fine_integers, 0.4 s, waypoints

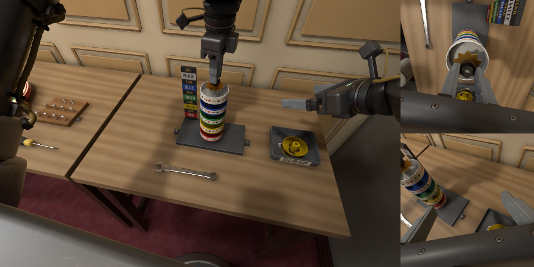R 563 -139 259, 59 57 -57, 69 -72 0, 109. L 572 95 274, 0 0 -100, 99 -12 0, 25. Base. Head 15 50. Camera 125 20 567, 62 17 -77, 26 -97 0
56335,-13898,25867,-23318,-9365,-12225,10928,57158,9539,27363,23465,20884,-7,2504,0,0,0,2609,8760

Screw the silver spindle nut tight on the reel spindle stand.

56333,-13877,25880,-23265,-9449,-12187,10928,57154,9549,27389,21102,23266,-9,0,3,0,-2,2602,8760
